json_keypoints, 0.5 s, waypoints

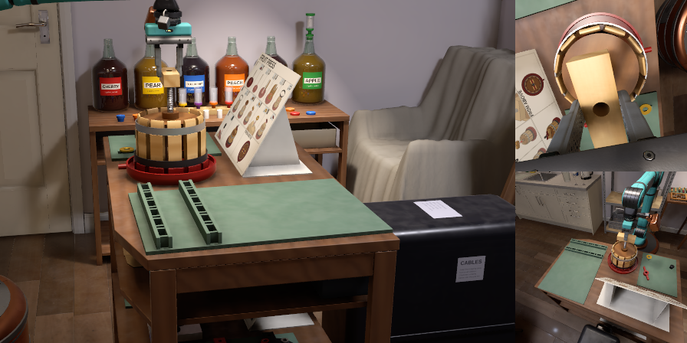R 678 -188 271, 0 0 -100, -99 17 0, 40. Camera 155 -1996 594, 37 88 -30, 92 -39 1
{"arm": {"points": [677.6, -188.3, 390.8, 707.0, -192.8, 270.8, 648.4, -182.6, 270.8]}}

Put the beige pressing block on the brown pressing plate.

{"arm": {"points": [678.2, -188.7, 378.1, 688.2, -189.6, 258.1, 668.1, -186.1, 258.1]}}
